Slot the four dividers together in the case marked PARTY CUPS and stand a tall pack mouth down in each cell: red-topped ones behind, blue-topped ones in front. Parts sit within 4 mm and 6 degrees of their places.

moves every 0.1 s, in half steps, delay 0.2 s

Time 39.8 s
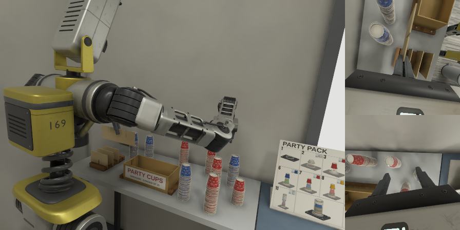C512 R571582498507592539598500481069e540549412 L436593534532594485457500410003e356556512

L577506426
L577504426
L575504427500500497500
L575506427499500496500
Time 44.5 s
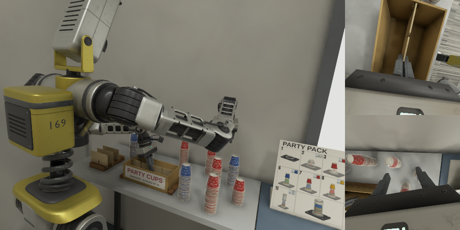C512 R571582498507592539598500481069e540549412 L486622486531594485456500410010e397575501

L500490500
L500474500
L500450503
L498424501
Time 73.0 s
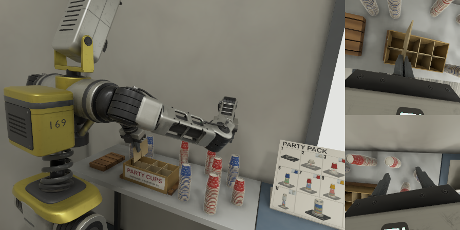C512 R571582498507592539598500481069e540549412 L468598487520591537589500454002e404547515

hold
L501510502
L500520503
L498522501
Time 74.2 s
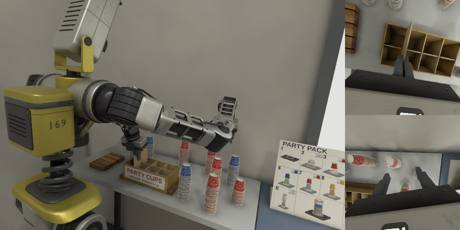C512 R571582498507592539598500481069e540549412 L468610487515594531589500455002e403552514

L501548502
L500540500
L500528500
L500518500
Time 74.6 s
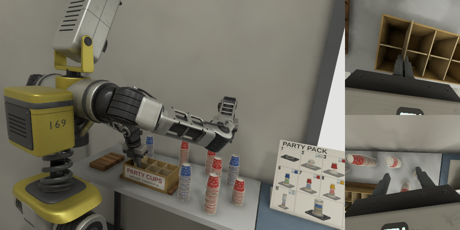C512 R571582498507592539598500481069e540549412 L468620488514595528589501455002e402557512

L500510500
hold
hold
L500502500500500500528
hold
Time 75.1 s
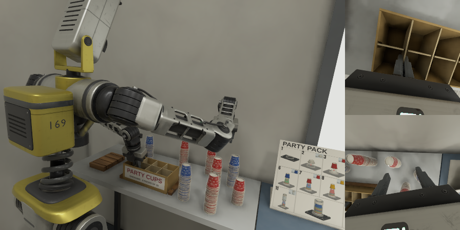C512 R571582498507592539598500481069e540549412 L468622488514595528589500455002e402558511

hold
hold
L500492500
L500478500
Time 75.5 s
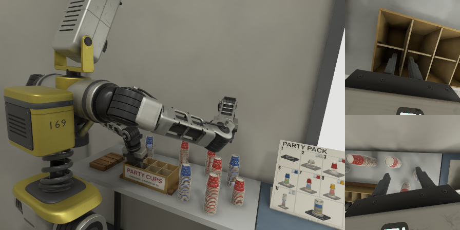C512 R571582498507592539598500481069e540549412 L468623488514595528589500455030e402558511

L500454500500502500500
L500428500500506500500
L501410502500510500500e503450520
L503402500500516500500
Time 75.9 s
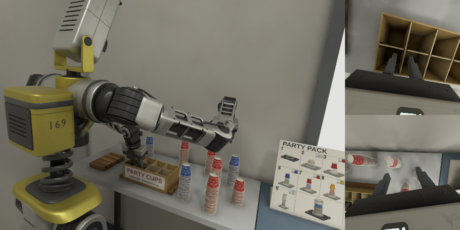C512 R571582498507592539598500481069e540549412 L469615487514595528589500454030e402554513

L500402510502520499539
L494408528502522499500
L486428554502524499500
L480458579502524499500
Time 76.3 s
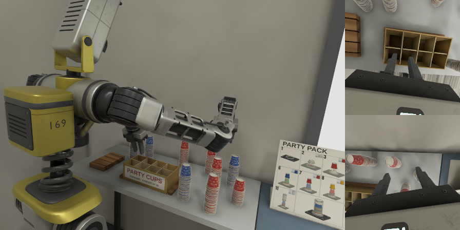C512 R571582498507592539598500481069e540549412 L468594489519595527582500443047e399542518

L478486593500522497500
L477500598500520497500
L476508600502520499500
L476508600503520498500
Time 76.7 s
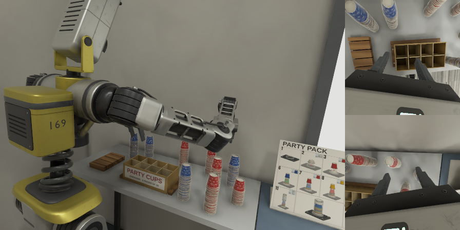C512 R571582498507592539598500481069e540549412 L464587506524594523571499430069e382537522

L475508598503520498500
L475508598502520499500
L475508595502518499500
L477508591503518498500e472494496
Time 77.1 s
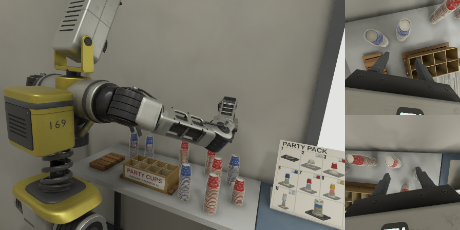C512 R571582498507592539598500481069e540549412 L459588525528593521561499421069e372536522

L480506576502516499500e483494498
L486504554502510499500e492496499
L492502532502506499500
hold
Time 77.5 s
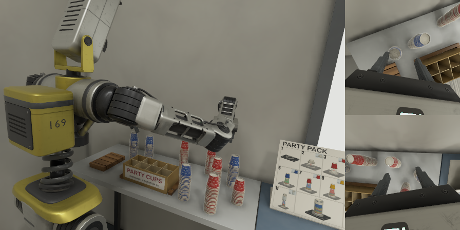C512 R571582498507592539598500481069e540548412 L454590545532593517549499413069e366535521

hold
hold
hold
L500516500501500502496
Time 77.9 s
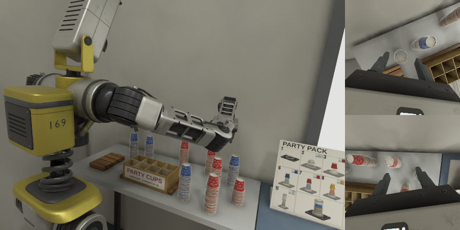C512 R571582498507592539598500481069e540548412 L453590548533593517548499412069e365535521

L500534500
L500554500498500501496
L500566503500500500500
L500564503500500500496
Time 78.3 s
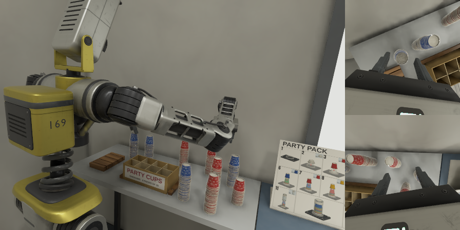C512 R571582498507592539598500481069e540548412 L453597548532593517548500412061e366538521

L500554500
L500540497500500500496
L499530498
L500516500
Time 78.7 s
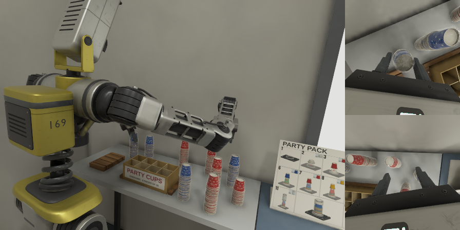C512 R571582498507592539598500481069e540548412 L453608548532593517548500412053e367542520

hold
hold
L500498500500500500496
hold
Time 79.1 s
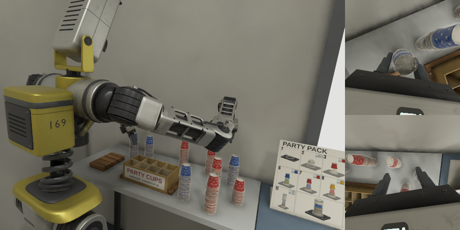C512 R571582498507592539598500481069e540548412 L453611548532593517548500412053e368544520

L500500500500500500496
hold
L500500500500500500496
hold
L500500500500500500506
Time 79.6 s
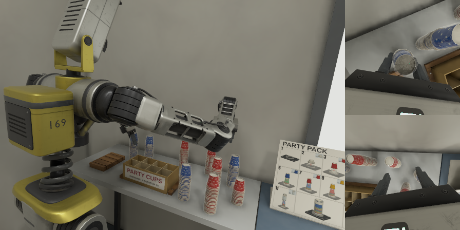C512 R571582498507592539598500481069e540548412 L453611548532593517548500412048e368544520

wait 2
L500482500
L500462500
L500436497500504500500
L501420492500506500500
L505410471500508500500
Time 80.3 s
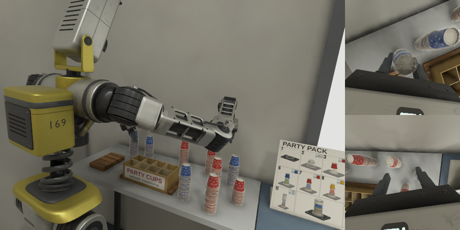C512 R571582498507592539598500481069e540548412 L453603548532593517547500412048e366541520

L508412445500508500500
L510434421500508500500e498470504
L513460402498508501500e505480504
L515486392498508501500e515492503
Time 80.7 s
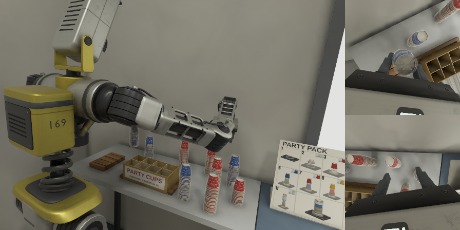C512 R571582498507592539598500481069e540548412 L454586540534593516542500409048e365536521

L516498389500508500500
L514506388500508500500
L514508388497508500500
L515508392497508500500
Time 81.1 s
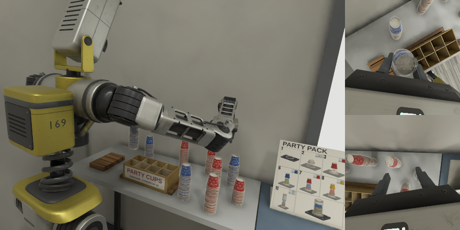C512 R571582498507592539598500481069e540548412 L458584517534593514537501407048e367533522

L514506401500506500500
L511504423500504500500
L506502450
L503502475498502501500
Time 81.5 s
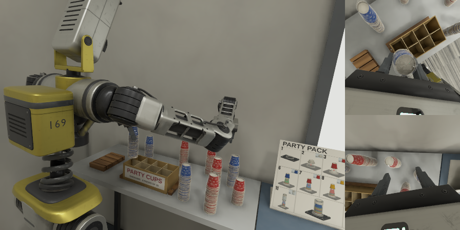C512 R571582498507592539598500481069e540548412 L461585494535593512532500405048e377536522

hold
hold
hold
L500512500
L500526500
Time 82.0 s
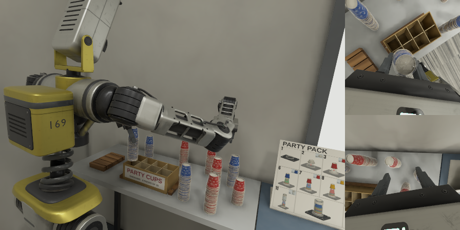C512 R571582498507592539598500481069e540548412 L462585489534593511531500405048e382537522

L500538500502500499500
L498546501e495520496
L498558501e496522495
L500568500
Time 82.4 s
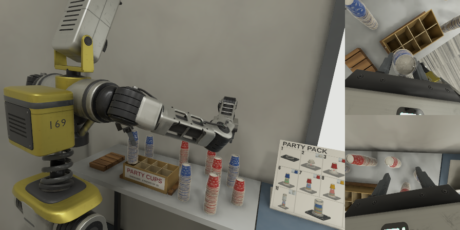C512 R571582498507592539598500481069e540548412 L462590489535593511531500405048e381540521

L502564499
L500554500
L499538498
L499526498
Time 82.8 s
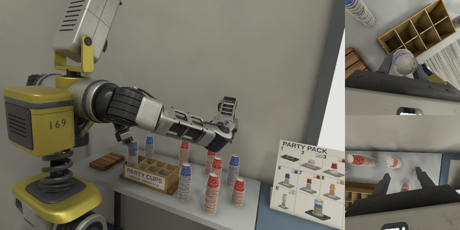C512 R571582498507592539598500481069e540549412 L462605490535593512531500405048e381547520

L500512500
hold
hold
L500502500500500500515
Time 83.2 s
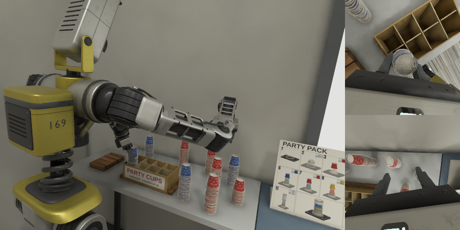C512 R571582498507592539598500481069e540549412 L461610489535593512531500405048e380549519

hold
hold
hold
L500490500
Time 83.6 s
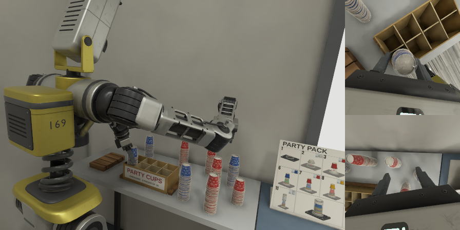C512 R571582498507592539598500481069e540549412 L461610489535593512531500405063e380549519

L500476500
L498454501
L500430500
L496414505e498450514
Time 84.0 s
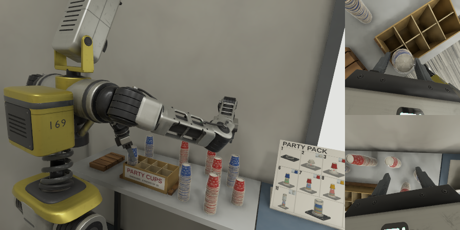C512 R571582498507592539598500481069e540549412 L461607489535593512531500405063e380548519

L488410514500498500500e485444514
L473428534500496497500
L451464558500494497500
R495502494497502500500 L437492572
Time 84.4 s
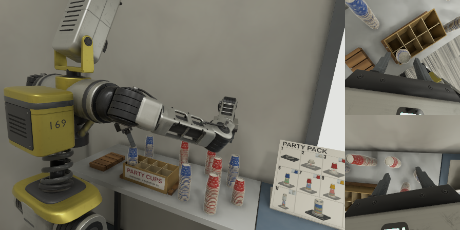C512 R571582498507592539598500481069e540549412 L460588492536593512532500405063e379539522

R491508482493504501500 L430506577502496499500
R485516461487506503500 L432508578500496497500
R478522439479510506500 L433508577500496497500
R473524425475512507500 L435508576502494499500
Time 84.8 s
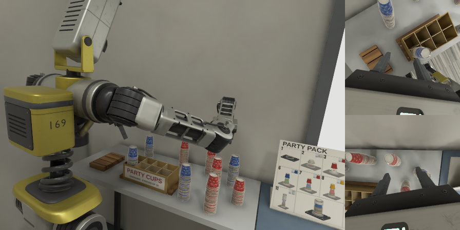C512 R569584494508594534598500479069e541549409 L444587509537592514536500407063e353534518

R470526422473514508500 L438508571
R473524432476512508500 L448506560500496500500
R479518450482508506500 L462504542
R490510470490504503500 L478502524
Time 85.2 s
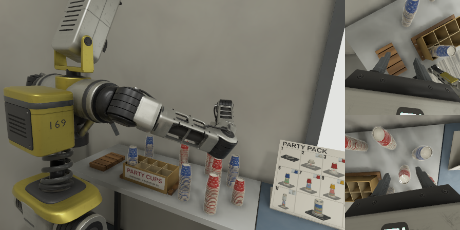C512 R563589478505599516595500470069e542550401 L431588524537591515539500408063e339532511

L493500511502500499500
R499500498
hold
hold
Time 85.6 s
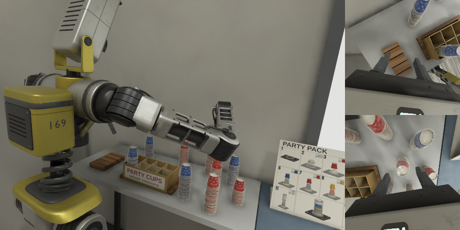C512 R562590475504599512595500468069e542551399 L428588527538591516539500408063e336532509

R500516503498500501496
R501534504
R500554503500502500496
R500564500
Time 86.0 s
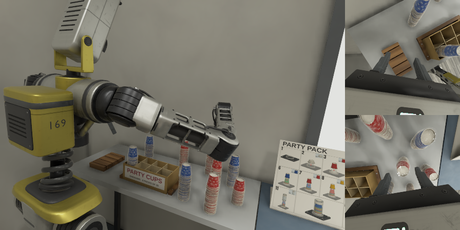C512 R561594475504599511595500468065e542552400 L428588527538591516539500408063e336532509

R500562500501500502496e488528497
R500554500
R500542500500500500496
R500530500
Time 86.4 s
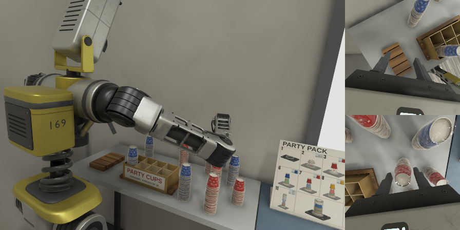C512 R562606475503599511595501467057e540557400 L428588527538591516539500408063e336532509

R500516500
hold
hold
R500500500500500500496
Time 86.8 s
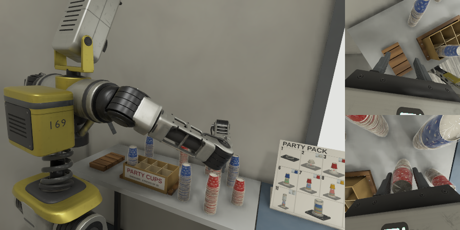C512 R562611475503599511594501467053e539558400 L428588527538591516539500408063e336532509

hold
R500500500500500500496
hold
R500500500500500500496
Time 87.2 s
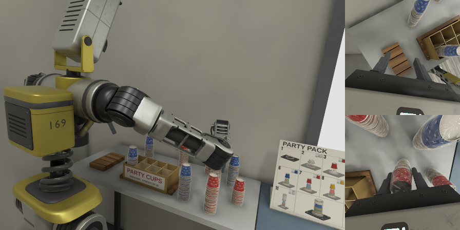C512 R562611475503599511594501467048e539558400 L428588527538591516539500408063e336532509

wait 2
R500484500500500500506
R500466500500498500500
R498444501500494500500
R494428502500490500500
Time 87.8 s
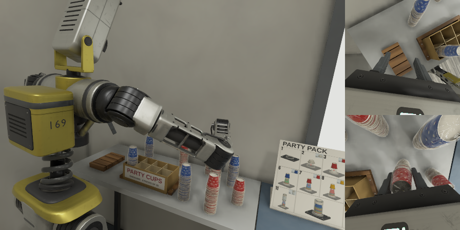C512 R562607475503599511595501468048e540557400 L428588527538591516539500408063e336532509

R479414506500484500500
R460412511500480500500
R436428519500478500500
R418450525498478501500
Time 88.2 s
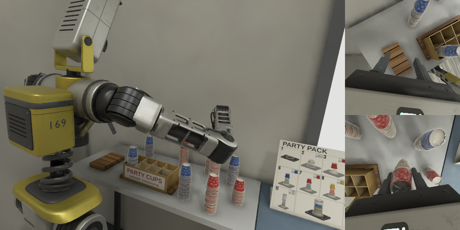C512 R557590477503599512598500478048e542552401 L428588527538591516539500408063e336532509

R408474528498480501500
R402490530500484500500e494496532
R399498530500484500500
R399502530500484500500e489498539
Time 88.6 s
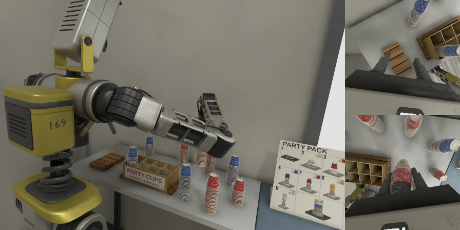C512 R538583482501599512600500493048e541550407 L428588527538591516539500408063e336532509

R399504530498484501500e487494543
R399504530500484503500
R400504531501484502500
R400504531500484500500e476494557
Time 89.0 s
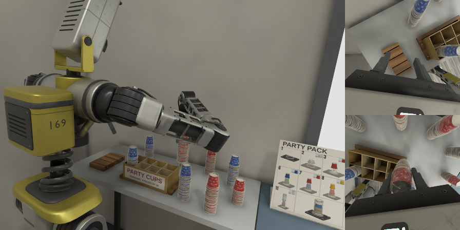C512 R516583489499599512600500505048e538550417 L428588527538591516539500408063e336532509

R399502530500484500500e474488558
R401502529500484500500 Le501490502
R401504529501484502500
R402504530501484502500
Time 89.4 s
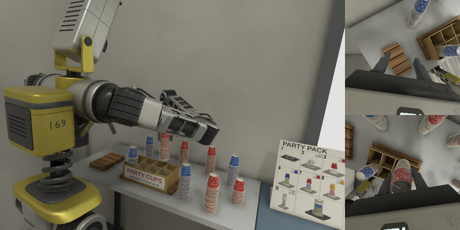C512 R494584495498599511599500517048e531549429 L428588527538591516539500408063e336531509

R404502529500484500500
R412502527500486500500
R435502520500490500500
R457500513501494502500
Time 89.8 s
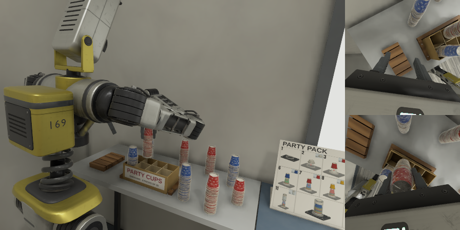C512 R473585501497599511596500528048e520549442 L428588527538591516539500408063e336531509

R479500506
hold
hold
hold
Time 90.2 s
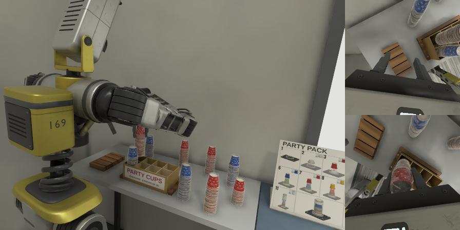C512 R468585503496599511595500531048e516549445 L428588527538591516539500408063e336531509

R500512500499498498500
R502528499
R500538497
R502544499
R500558500
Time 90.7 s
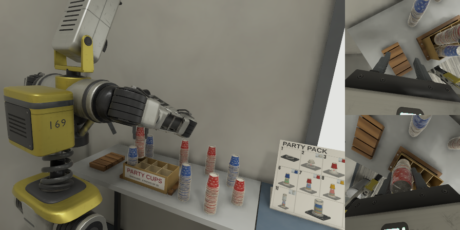C512 R468588503497599511595500532048e516550445 L428588527538591516539500408063e336531509

R500568500
R500564500
R500554500
R500540500
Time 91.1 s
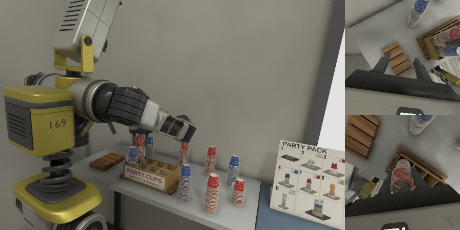C512 R468602503497599511595500532048e515557442 L428588527538591516539500408063e336531509

R500526500
R500512500
hold
R500500500
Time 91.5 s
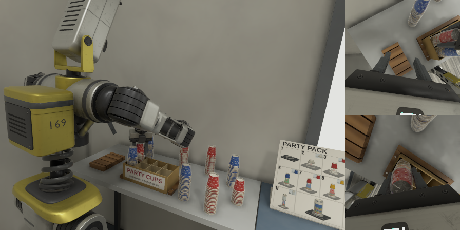C512 R468609503497599511595500532048e515559441 L428588527538591516539500408063e336531509

hold
R500500500500500500515
hold
hold
hold
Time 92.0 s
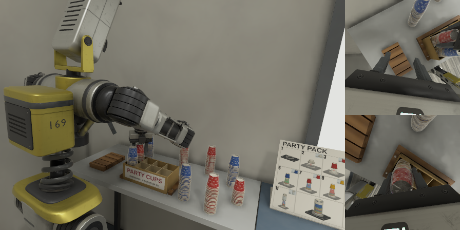C512 R468610503497599511595500532063e515559441 L428588527538591516539500408063e336531509

R500498500
R500482500
R500462500
R500434500502502499500
R504412502503504500506e509470511
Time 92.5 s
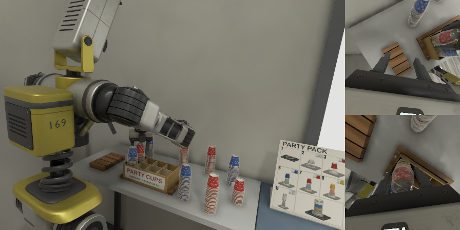C512 R468607503497599511595500532063e515559441 L428588527538591516539500408063e336531509

R524408504506510501500
R549420505508516501500
R579454507508518501500 L500500500
R601488510508516501500
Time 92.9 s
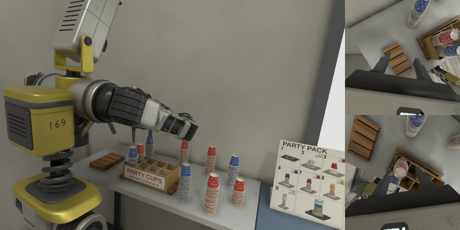C512 R471589503497599515596499526069e518553442 L428588527538591516539500408063e336531509

R610506511510516500500
R611508510510516500500
R611506510508514501500
R611506510508514501500
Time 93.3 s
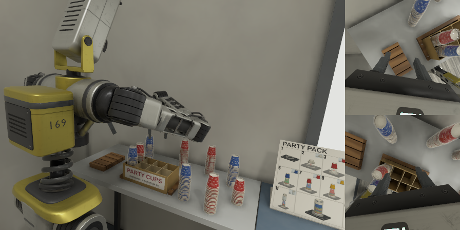C512 R496586506499597523599498512069e529550431 L428588527538591516539500408063e336531509

R611506510510516500500
R611508510509516498500
R613506512509516498500
R613506512510516500500
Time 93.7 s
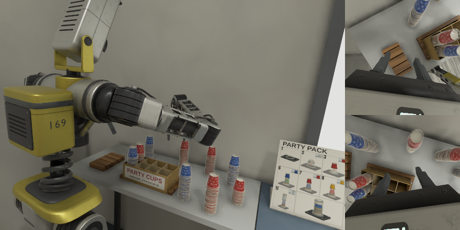C512 R517587508501596528600498503069e534549425 L428588527538591516539500408063e336531509

R613506509510516500500
R610506508510514500500
R607506511510514500500
R599504510508514501500
